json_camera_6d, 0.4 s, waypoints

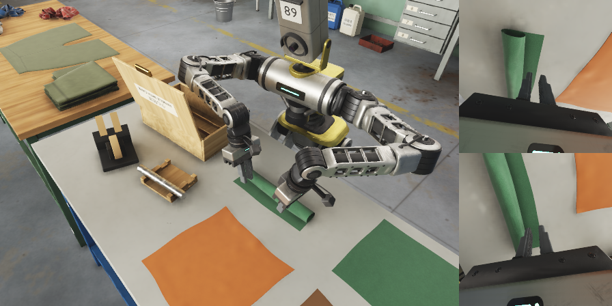R 53 74 1025, 17 86 49, -75 43 -50, 14. L 153 149 937, -17 60 78, -75 44 -50, 15. Base. Camera 780, 0 -76 -66
{"right": {"position": [0.053, 0.074, 1.025], "rotation": [0.639, 0.284, -0.715, -0.751, 0.433, -0.499], "gripper": 0.014}, "left": {"position": [0.153, 0.149, 0.937], "rotation": [0.639, 0.670, -0.378, -0.751, 0.437, -0.496], "gripper": 0.015}, "base": [0.000, 0.000, 0.000]}

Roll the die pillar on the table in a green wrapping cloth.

{"right": {"position": [0.075, 0.062, 1.040], "rotation": [0.639, 0.285, -0.714, -0.750, 0.434, -0.499], "gripper": 0.014}, "left": {"position": [0.176, 0.137, 0.952], "rotation": [0.640, 0.670, -0.377, -0.750, 0.437, -0.496], "gripper": 0.015}, "base": [0.000, 0.000, 0.000]}
